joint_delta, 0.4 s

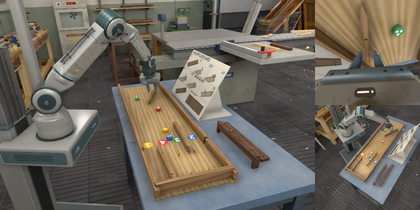R joints -23 43 36 100 -21 24 -20, 419 485 912, 4 42 -91, -100 9 0, 32. Torso joints 519. Base. Camera 588 -822 1419, -10 90 -42, 100 9 -3

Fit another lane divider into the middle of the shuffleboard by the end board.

R484527475506487463506500 B500500500
